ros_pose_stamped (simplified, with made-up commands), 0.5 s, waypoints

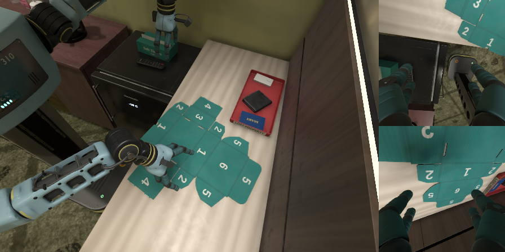R 628 15 968, 51 27 -82, 3 94 33, 101, tips 19 -58 131, 19 59 132, -19 59 132, -19 -59 132. L 402 411 1084, -3 -4 -100, 13 -99 3, 101, tips 19 58 131, 19 -59 131, -19 -59 131, -19 59 131. Base. Camera 711 -170 1534, -17 51 -84, 93 37 4
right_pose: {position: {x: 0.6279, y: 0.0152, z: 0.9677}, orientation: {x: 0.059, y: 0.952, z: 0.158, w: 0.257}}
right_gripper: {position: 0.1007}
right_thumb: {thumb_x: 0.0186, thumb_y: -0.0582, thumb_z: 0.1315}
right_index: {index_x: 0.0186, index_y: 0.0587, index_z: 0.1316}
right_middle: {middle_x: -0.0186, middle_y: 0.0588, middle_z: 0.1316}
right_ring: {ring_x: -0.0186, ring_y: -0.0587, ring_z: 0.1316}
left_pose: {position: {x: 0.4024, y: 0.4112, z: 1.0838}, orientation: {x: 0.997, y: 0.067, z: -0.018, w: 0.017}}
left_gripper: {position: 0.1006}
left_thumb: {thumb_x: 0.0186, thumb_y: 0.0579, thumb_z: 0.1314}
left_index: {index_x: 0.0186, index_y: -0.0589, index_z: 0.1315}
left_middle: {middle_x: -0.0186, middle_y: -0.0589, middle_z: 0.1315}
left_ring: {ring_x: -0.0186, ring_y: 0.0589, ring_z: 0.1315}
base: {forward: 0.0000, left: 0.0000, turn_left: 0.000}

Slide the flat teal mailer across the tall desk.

right_pose: {position: {x: 0.6281, y: 0.0153, z: 0.9492}, orientation: {x: 0.059, y: 0.952, z: 0.158, w: 0.257}}
right_gripper: {position: 0.0774}
right_thumb: {thumb_x: 0.0186, thumb_y: -0.0461, thumb_z: 0.1319}
right_index: {index_x: 0.0186, index_y: 0.0460, index_z: 0.1320}
right_middle: {middle_x: -0.0186, middle_y: 0.0460, middle_z: 0.1320}
right_ring: {ring_x: -0.0186, ring_y: -0.0460, ring_z: 0.1320}
left_pose: {position: {x: 0.4802, y: 0.3744, z: 1.0423}, orientation: {x: 0.905, y: 0.404, z: -0.091, w: 0.093}}
left_gripper: {position: 0.0771}
left_thumb: {thumb_x: 0.0186, thumb_y: 0.0458, thumb_z: 0.1313}
left_index: {index_x: 0.0186, index_y: -0.0461, index_z: 0.1319}
left_middle: {middle_x: -0.0186, middle_y: -0.0461, middle_z: 0.1319}
left_ring: {ring_x: -0.0186, ring_y: 0.0462, ring_z: 0.1319}
base: {forward: -0.0001, left: -0.0005, turn_left: 0.000}
